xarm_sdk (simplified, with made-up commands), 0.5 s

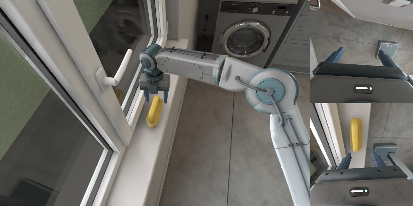R 552 -687 1142, 0 13 -99, -100 -3 0, 64. L 527 709 1287, 0 0 -100, 0 -100 0, 110. Camera 416 -251 1788, 18 -53 -83, -98 -18 -10
right.set_servo_cartesian([551.8, -687.0, 1141.5, -179.7, 7.7, -88.0])
right.set_gripper_position(495)
left.set_servo_cartesian([527.1, 708.7, 1287.3, -180.0, 0.1, 0.0])
left.set_gripper_position(850)

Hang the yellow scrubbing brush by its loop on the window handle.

right.set_servo_cartesian([571.1, -704.3, 1120.4, -179.9, 7.8, -95.1])
left.set_servo_cartesian([526.8, 708.8, 1287.2, -180.0, 0.0, 0.0])
